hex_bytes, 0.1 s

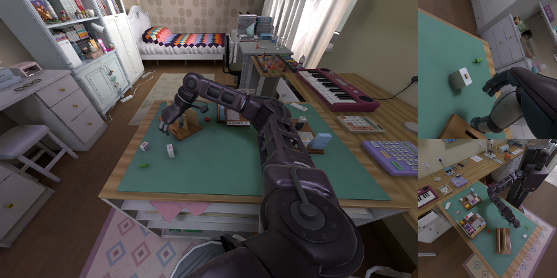R -147 375 418, -15 97 21, -81 0 -59, 46, tips 13 10 104, 20 69 105, 5 69 105, -9 33 55, -18 33 50. Base. Head -38 46. Camera 470, -1 72 69, 100 1 0

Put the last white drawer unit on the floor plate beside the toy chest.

7898D081F7C67E172B6D9800800800800800800800800800800800800800800800800800800800800
